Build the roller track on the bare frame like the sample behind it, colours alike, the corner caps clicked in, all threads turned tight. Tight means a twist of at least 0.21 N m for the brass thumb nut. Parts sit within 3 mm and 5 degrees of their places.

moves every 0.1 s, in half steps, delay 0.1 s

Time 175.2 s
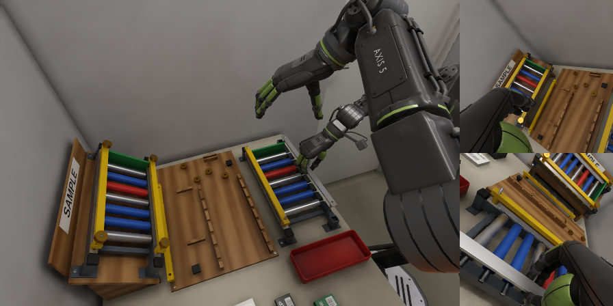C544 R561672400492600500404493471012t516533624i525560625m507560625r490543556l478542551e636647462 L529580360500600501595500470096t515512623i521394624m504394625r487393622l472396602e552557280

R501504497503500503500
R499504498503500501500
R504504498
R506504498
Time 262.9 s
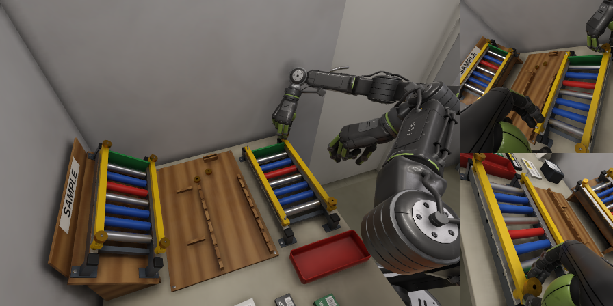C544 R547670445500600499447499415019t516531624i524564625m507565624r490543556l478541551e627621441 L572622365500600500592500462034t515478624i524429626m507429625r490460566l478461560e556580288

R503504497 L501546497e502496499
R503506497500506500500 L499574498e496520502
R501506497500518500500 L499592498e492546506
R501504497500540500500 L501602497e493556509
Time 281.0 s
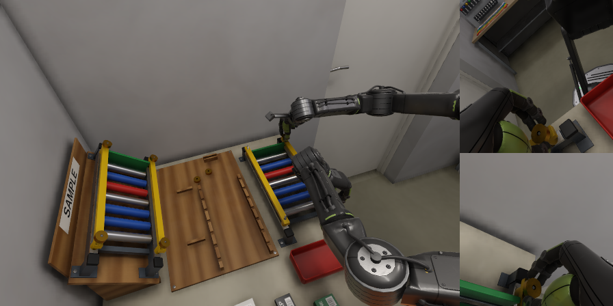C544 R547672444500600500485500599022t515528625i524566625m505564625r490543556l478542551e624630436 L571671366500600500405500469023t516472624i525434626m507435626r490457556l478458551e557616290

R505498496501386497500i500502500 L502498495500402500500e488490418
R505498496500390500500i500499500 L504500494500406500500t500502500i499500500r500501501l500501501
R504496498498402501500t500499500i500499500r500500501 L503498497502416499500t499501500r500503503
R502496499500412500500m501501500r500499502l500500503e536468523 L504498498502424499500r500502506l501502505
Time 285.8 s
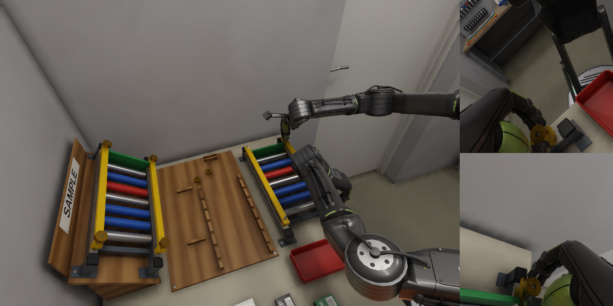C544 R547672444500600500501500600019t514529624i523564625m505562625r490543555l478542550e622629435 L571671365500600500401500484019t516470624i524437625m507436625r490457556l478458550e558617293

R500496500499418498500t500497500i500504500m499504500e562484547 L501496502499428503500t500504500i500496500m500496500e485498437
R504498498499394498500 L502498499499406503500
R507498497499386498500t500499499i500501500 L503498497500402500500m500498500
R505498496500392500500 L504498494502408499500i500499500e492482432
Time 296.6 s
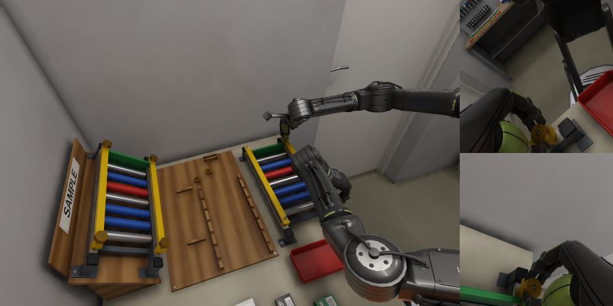C544 R547672444501600500495500600021t515528624i524564626m505565626r490543556l478542551e622626436 L571671366500600500402500479022t515472624i524435625m506437625r490457556l478458551e558616292

R504498498500394500500 L502498495498408501500e486500419
R506498498500388500500m500502500 L502498495498402501500
R506498498498392501500i500502500r500499502l500499501e571472539 L501500497501408502500m500498500r500502502l500501502
R504498498498400501500m501500500r500499504l500499503 L501500497503416501500r500503504l500501503
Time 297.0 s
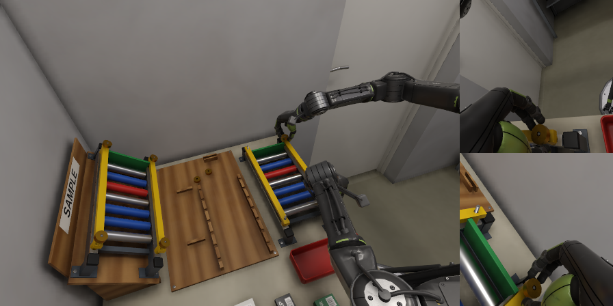C544 R547672444501600500427501568028t516525624i524567626m505568625r490543556l478541551e638623446 L571671365500600499437499422028t515475624i524432625m506433625r490457556l478458551e555616276

R500498500500408500500r500497505l501497504e532470519 L501498497502422499500r500502507l501503504
R500498500500418500500m501500500r500499506l501499505 L501498497499428498500l501501505e501500478
R502496499499424503500 L503498497499432498500i499500500r500500504
R502498499498424501500t500501500r500500504l500500503 L503500497500432500500r500500502l500500503
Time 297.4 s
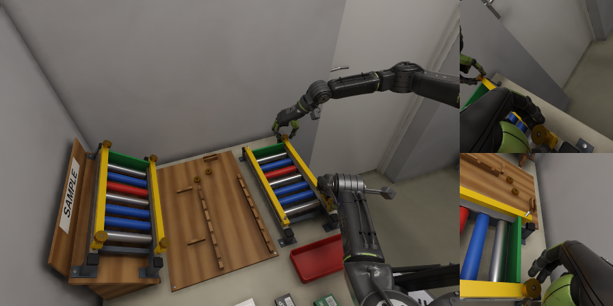C544 R547672444502600501401501515028t516525624i524569626m506568625r490540561l479539555e646617451 L571671365500600499482499402029t515475624i524432625m506432625r490460562l479461556e555613268

R503498501500424500500 L501498497501434502500r500500502
R501496497500424500500l500500502 L502498499501434502500r500500502l500500502
R500496496501424502500r500500501 L500498500500430500500
R500496496499428503500 L500498500500420500500e510534548
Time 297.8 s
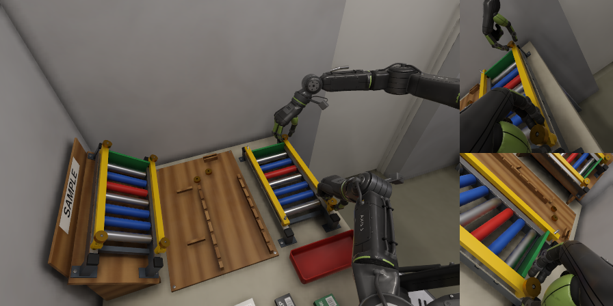C544 R547672444501600500412501453028t516526624i524569626m506568625r491540565l479539559e642618450 L571671365500600500538500408029t515475624i523432625m506432625r490460565l478461559e556619268

R501498497500440500500 L501498497501412502500
R503498497500464500500 L502496499501418502500
L504496498498434501500e516522561
Rt499500500 L504498498498464501500
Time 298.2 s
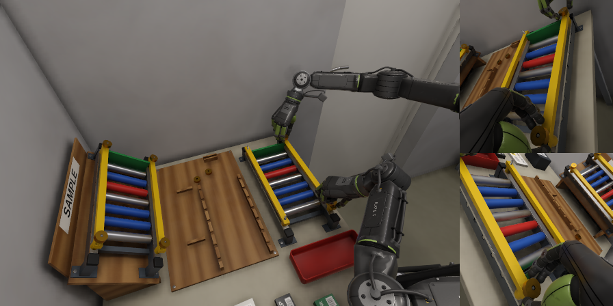C544 R547672444500600499435500424028t516526624i524569626m506568625r491540566l479539559e632619445 L571671365500600501584500446029t515475624i523432625m506432625r490460566l478461559e559628280

hold
L500500496
L500500496500500500500
L501498497
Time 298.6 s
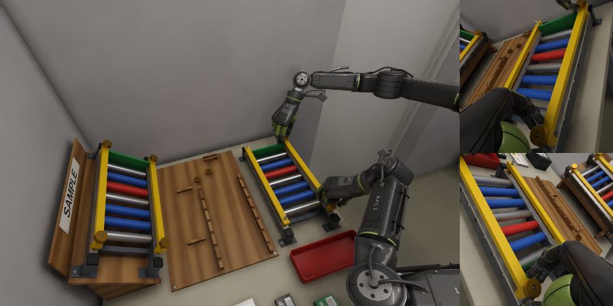C544 R547672444500600499434500425028t515526624i524569626m506568625r491540566l479539559e632619445 L571671365500600500589500455029t515475624i523432625m506432625r490460566l478461559e560629284

hold
hold
R502498499
R502498499
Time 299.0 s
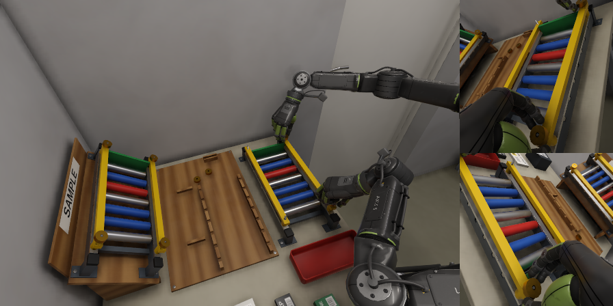C544 R547672444500600500434500425028t515525624i524569626m506568625r491540566l479539559e632619445 L571671365500600500589500455029t515475624i523432625m506432625r490460566l478461559e560629284

hold
hold
R503496497502508499500t500505500i500494500m500495500 L501498497500508500500t500495500i500504500m500504500
R503496497502520499500 L500498496500520500500
R504496498500546500500i500494500m500495500 L500498496500540500500t500498500i500504500m500504500
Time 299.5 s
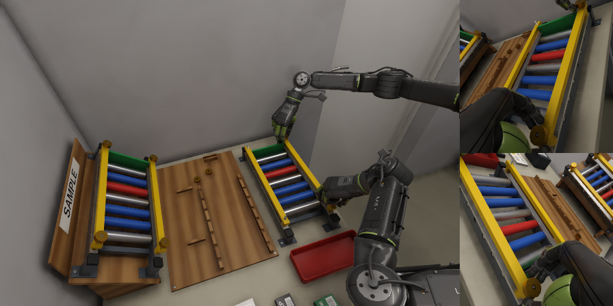C544 R547672444501600500433500426026t515526624i524568626m506567626r491540566l479539559e633619445 L571671365500600500588500453027t515474624i523432625m506433625r490460566l478461559e560629284

R504498498501570502500t501506498i499496498m500496498 L500498496500560500500t500501500i500504500m500505500
R504498498501580502500t503521493i498490496m500489495r499500498l500500498 L500498496500570500500i500504500m500499500e484468444
R503498497500578500500t505533485i497483493m499483491r500500497 L501498497500568500500t500488497i499505498m500504498r500500499l500500499
R501496497500574500500t505536484i497481493m499481491l501500497 L504498498502564499500t502473491i498512496m499510495r500500497l500500498
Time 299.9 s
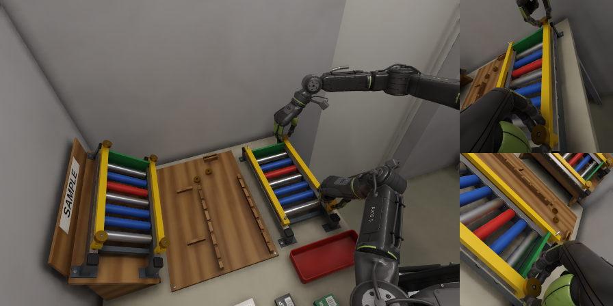C544 R547672444501600500407501464020t515529624i524564625m506565625r490540565l479539559e644618450 L571671365500600500563500422023t515474625i524435626m506437625r490460566l478461559e557624274

R501496497500574500500t505535484i497481493m499481491r500500497 L503498497501564497500t504462483i497518493m499517492l501500497
R501494497501578502500r500500497l501501498 L501498497499568498500t503467486i498516494m499515493r500500497e488452481
R501496497501582502500l500501498 L501498497500570500500t502475491i498513496m500512495r500500497l501499498
R499496498500582500500r500500497l500500498 L501498497502568499500t502474490i498514495m501512495l501499498
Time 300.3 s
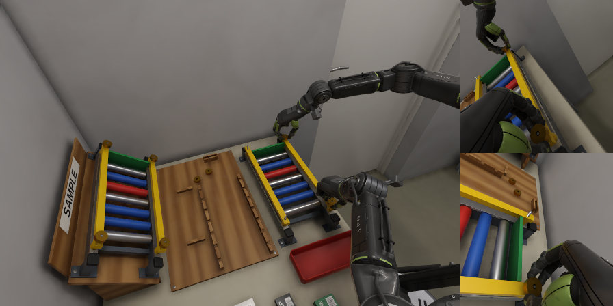C544 R547672444501600501402501520017t515531624i524564625m505563625r490540562l479540556e647617451 L571671365500600499517499401018t516470624i523436625m505437624r490460563l479461557e555616268

R499496498500582500500m501483492l500500498 L502498499502568499500t502470487i498516494m501514494r500500497l500500498
R499494498501582502500t505533485r500501497l500501498 L502496499502570499500t503466485i498518493m500516493l500500498
R499496498500586500500 L502496499500576500500t503465484i497518493m499517492r500499497l500500498
R499496498500594500500t504532486i497483494m500484493l500501498 L502496499500582500500t503468486i496516494m499515493l500499498
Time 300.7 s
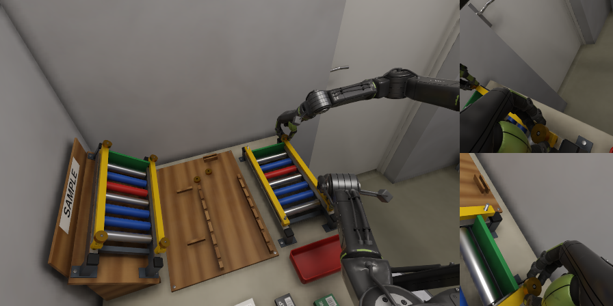C544 R547672444500600500431500573017t515531624i524563625m505563625r490540559l479540553e639621447 L571671365500600500466500406018t516470624i525437625m506437624r490460560l479460554e554611269

R499494498500592500500t504531487m500485493r499501499e424512455 L502496499502586499500t503466484i496518493m500515492r500499498l500499498
R501494497500580500500t504530487i497484494r499501499l500501499 L502496499502594499500t503466485m501515493r500499498
R502496499502560499500t505529488 L504496498500592500500t502467485i497518493l500499499
R502494499502530499500t505528488m499485493r500501499 L504496498500580500500m500515493r499499499l500499499
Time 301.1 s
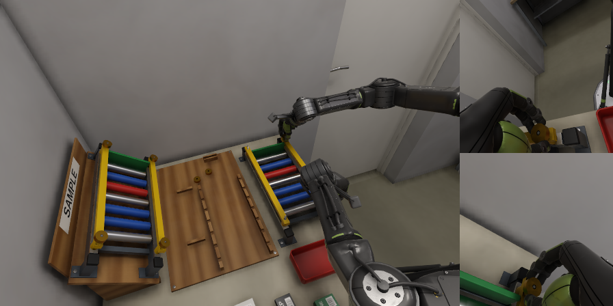C544 R547672444500600500490500600017t514531624i525563625m506564625r490542557l478542551e625625439 L571671365500600500416500446017t516469624i525436625m505438624r490459557l478459552e555615281

R502494499500508500500i497486495m499486494 L503496497500560500500t502468486m499514493r499499499
Rt505525491i497487496m500487495r500501499 L503496497500532500500t502469487i497517494
Rt505528489i497486495m500486494 Lt501471488i497516494m500513494
Lt500479492i497512496m501509496r500499499
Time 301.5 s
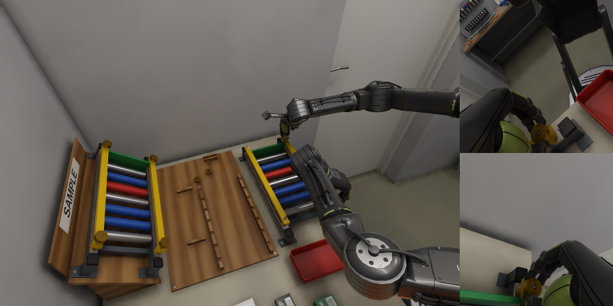C544 R547672444500600500504500600018t514530624i525563625m505563625r490542556l478542551e621625436 L571671366501600500401501487018t516469624i525436625m505438624r490458556l478458551e558616293

Lt500480493i497511496r500499500
Rt505527489m500487494
Lt501478492i498512496
L502494495t501476491i497513495m500511495
Lt501475491
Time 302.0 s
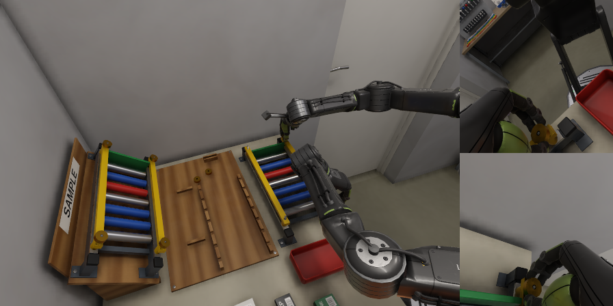C544 R547672444500600500504500600017t514530624i525563625m505563625r490543556l478542551e621625436 L571671366501600500401501487019t516470624i524436625m506437625r490457556l478458551e558616293

Lt502474490i497514495m499513494
Lt503470488i497516495m499514494
Lt504467485i497518493m499516492
Rt505524491i497488496m500489495 Lt503470487i498516494m500515493
R502496499500494500500t502510497i499495498m500495498 L501494497501494502500t501487496i499507498m501506498
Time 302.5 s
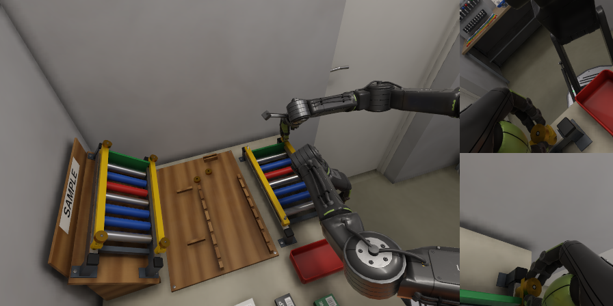C544 R547672444500600500504500600017t514530624i525563625m505563625r490543556l478542551e621625436 L571671365501600500401501487018t514469624i524436625m505437625r490457556l478458551e558616293

R502496499500484500500t500499500i500501500m500501500 L503494497500484500500t500501500i500499500m501499500
R502496499500450500500t500498500i500503500m500503500 L503496497500456500500t500503500i499497500m500497500
R501496497500412500500t499497500i500505500m500505500e566484547 L501496497500424500500t501503500i499496500m500497500e486498432
R503498497500392500500i500504500 L500498496501406502500
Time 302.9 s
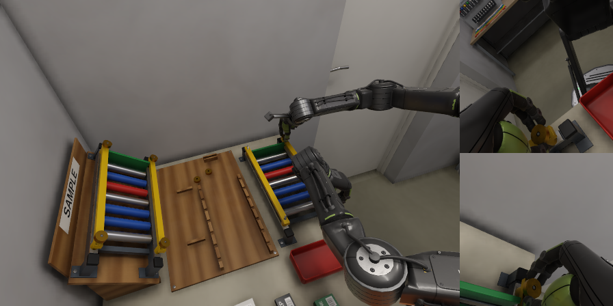C544 R547672444500600500486500599022t515527624i524564625m505565625r490543556l478542551e625625439 L571671365501600500404500471023t514472624i524434625m505435625r490457556l478458551e557617288

R506498498500388500500m500502500 L500498496501402502500i500499500m500499500
R505498496500396500500 L503498497500410500500t500501500m500499500r500501502l500501501
R501498497500408500500t501499500m501500500r500500503l501498503e548472525 L502498499500422500500e495476459
R501500497498414501500r500499504l500499503 L501500497502428499500r500501502l500501501
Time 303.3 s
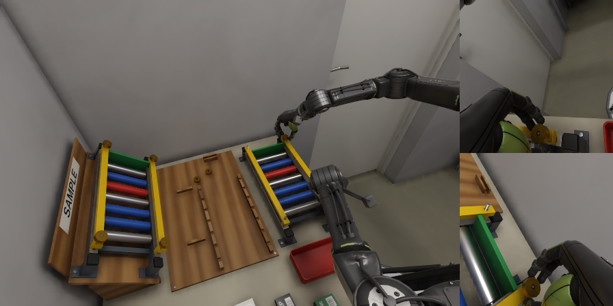C544 R547672444501600501419500559027t514526624i524568625m505568625r490543556l478542551e642620449 L571671365499600500445499416026t515474624i524432625m505433625r490457556l478458551e555614272

R501498497498420501500t501500500i499500500r500498507l500499504 L501500497501432497500r500502503l500500501e500496480
R501498497498424501500m501500500r500499504l500499502 L503498497499434498500m501499500r500503504l501502505
R502496499500426500500r500501503l501497504 L503498497500436500500r500501506
R500496500501426502500r500500502l501498503 L501498497501436502500l500500503
